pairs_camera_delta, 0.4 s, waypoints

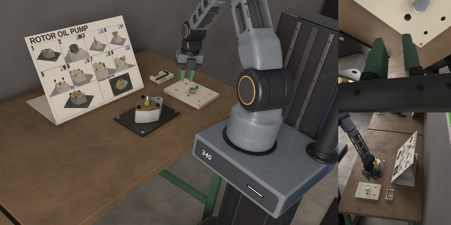R 66 -141 1390, -13 83 55, 97 0 22, 24. Base. Camera 737, 11 -83 -55

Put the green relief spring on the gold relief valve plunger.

position x=+49 y=-11 z=+63 rotation rx=-3.2 ry=+23.0 rz=+15.1 | base forward=+0 left=+0 turn_left=+0.0
